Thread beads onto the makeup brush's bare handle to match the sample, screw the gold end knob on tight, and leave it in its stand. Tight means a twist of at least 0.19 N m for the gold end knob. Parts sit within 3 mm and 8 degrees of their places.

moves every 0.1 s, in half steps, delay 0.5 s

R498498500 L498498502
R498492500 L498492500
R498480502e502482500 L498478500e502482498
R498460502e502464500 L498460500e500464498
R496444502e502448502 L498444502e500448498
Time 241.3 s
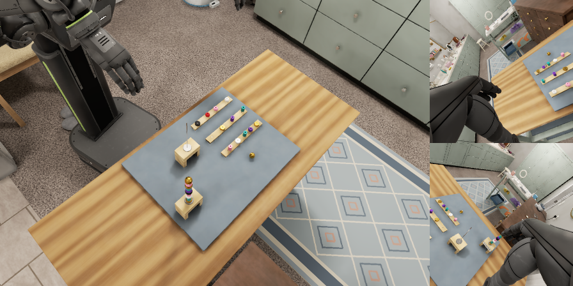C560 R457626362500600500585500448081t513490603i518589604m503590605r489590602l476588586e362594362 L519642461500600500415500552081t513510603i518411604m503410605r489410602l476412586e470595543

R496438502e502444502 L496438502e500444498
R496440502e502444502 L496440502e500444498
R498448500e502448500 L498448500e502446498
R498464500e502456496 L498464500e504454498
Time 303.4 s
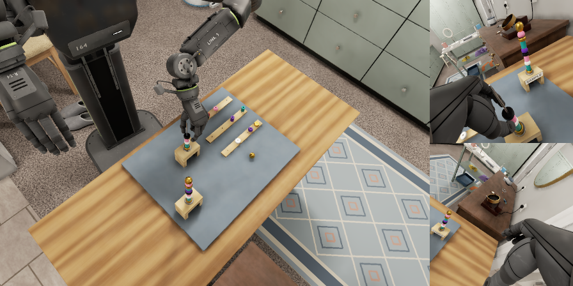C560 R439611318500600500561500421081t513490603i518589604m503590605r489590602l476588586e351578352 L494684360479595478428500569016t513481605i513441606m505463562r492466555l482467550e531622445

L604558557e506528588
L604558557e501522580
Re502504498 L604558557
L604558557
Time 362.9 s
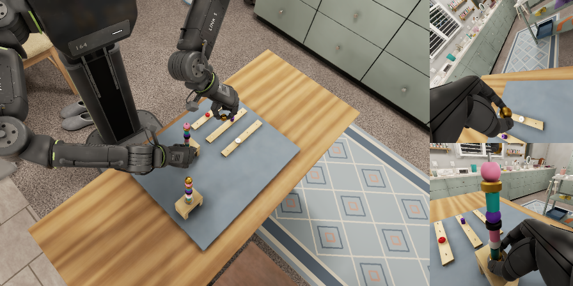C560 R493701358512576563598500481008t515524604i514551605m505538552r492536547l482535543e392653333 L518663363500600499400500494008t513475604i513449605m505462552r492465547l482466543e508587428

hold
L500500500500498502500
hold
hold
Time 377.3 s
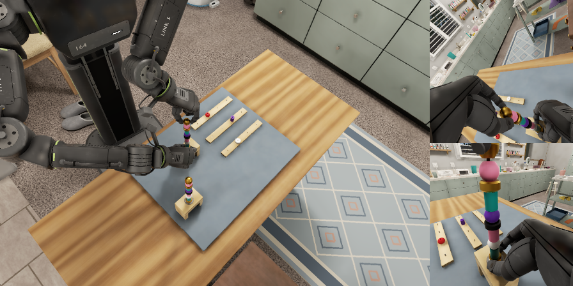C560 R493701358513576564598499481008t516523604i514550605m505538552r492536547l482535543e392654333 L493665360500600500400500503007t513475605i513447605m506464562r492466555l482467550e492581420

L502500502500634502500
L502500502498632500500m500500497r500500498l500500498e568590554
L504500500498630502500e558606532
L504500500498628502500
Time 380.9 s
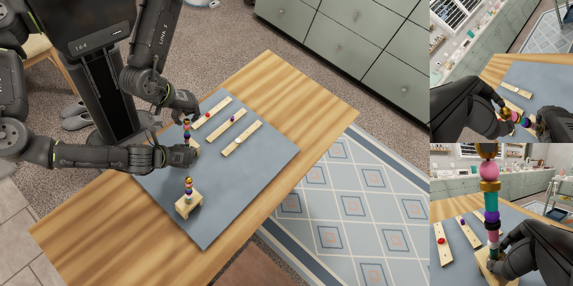C560 R493701358513576564598498481008t517523604i514549605m505538552r492536547l482535543e392654333 L493665360500600500407500463014t512479604i513441606m506463562r491466556l482467550e485583414

L502500500500502500500t500496500i500506500
L502498500500504500500
L502500502500510500500i500506500
L500500502500546500500t500497500i501506500e533496522
L502500502500586500500t500499500i500504499
L502500502500618502500t501493498i502508497m500500499r500500499l500500499e576488563
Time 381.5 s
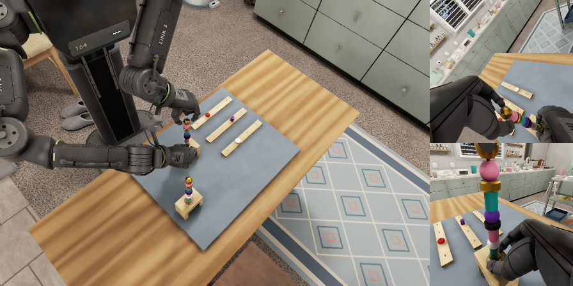C560 R493701358513576564598498481008t517523604i514549605m505538552r492536547l482535543e392654333 L493665360500600500407500463014t512479604i513442606m506463562r491466556l482467550e485583415

L500500504500630502500t501488496i502513495m500500497r500500497l501500498e599504576
L500500502500634500500t501485495i503514494e614522585
L500500502498634500500i502515495m500500497l501500498e620542590
L500498502498634500500t500487496m500500497r500500498l501500498e612552593
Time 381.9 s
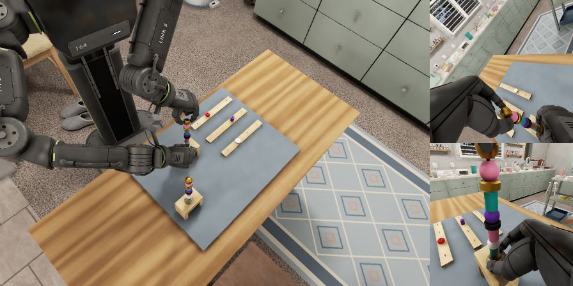C560 R493701358513576564598498481008t517523604i514549605m505538552r492536547l482535543e392654333 L493665360500600500404500471008t513476604i513447606m506463562r491466556l482467550e486582416

L500498502498632502500r500500498
L500498502500632502500i503516494m500500497r500500498l500500498e588568584
L502500502500632502500
L502500502498632500500m500500498r500500498l500500498e563588550
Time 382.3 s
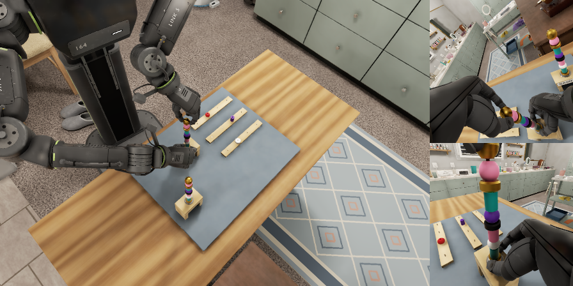C560 R493701358513576563598498481008t517523604i514549605m505538552r492536547l482535543e392654333 L493665360500600501409500540006t514475604i513448605m506463560r491466553l482467548e501582427

L504498500498630502500t500487496m500500498r500500498e556604530
L504500498498630502500
L502500500500632504500
L500500500500634504500m500499498r500499499l500499499
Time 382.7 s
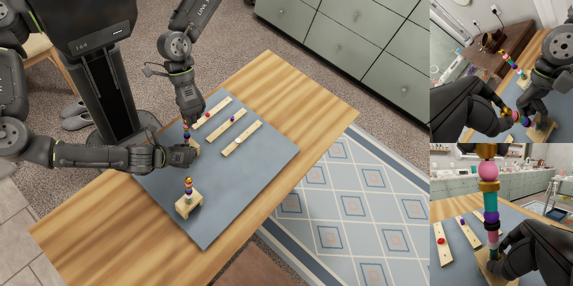C560 R493701358513576563598499481008t517523604i514549604m505538552r492536547l482535543e392654333 L493665360500600501464499593006t514474604i513448606m506463557r492466551l483467546e518590442

L498500500500630504500t500489497i502512496m500499499e490564433
L498498500498596504500t500496499i501505499m499500500
Lt500501500i500499500m500501501r500501501l500501501
Lt500501500i500499500
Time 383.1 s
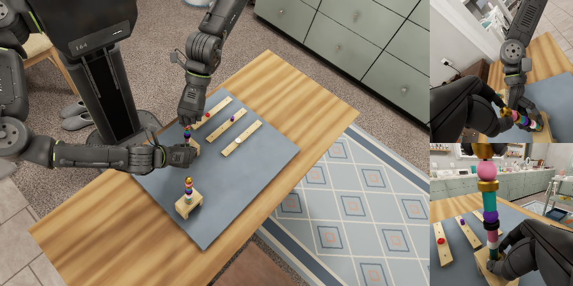C560 R493701358513576563598499481008t517523604i514549604m505538552r492536547l482535543e392654333 L493665360502600501538498593006t513475604i513448605m506463554r492467549l482467544e528606449

L500500502500496500500t500502500i500499500
L502500502500458500500t500502500i500499500e508482526
L502500502500416498500t500503500i500498499
L502500502500384500500t500501500i500498499e506430562
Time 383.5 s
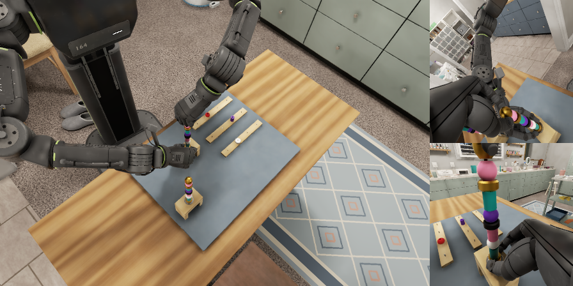C560 R493701358513576563598499481008t517523604i514549604m505538552r492536547l482535543e392654333 L493665359501600500590499544008t513475604i513448606m506462553r492466548l482466544e528619440

L498500502498372500500t500501500
L498498502498372502500i500499500
R496514504 L496498502498374502500e464402506
L496498502498374502500m500500502r500500501l501500501
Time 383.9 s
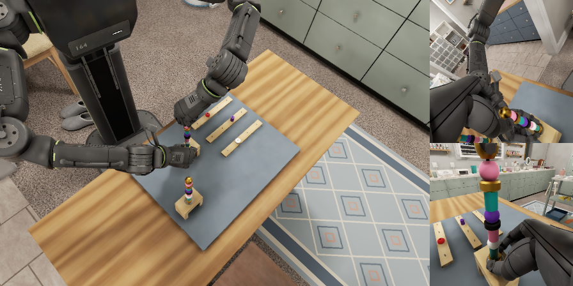C560 R493701358513576564598499481008t517523604i514549604m505538552r492536547l482535543e392654333 L493665360500600500591500542010t513477604i513445606m506463554r492467550l482467545e528619440

L498498500498370500500m500500505r500500502l500500502
L500498498498366500500l500500502
L500498498498364498500
L500498498498364498500m500500501r500500501e428464410
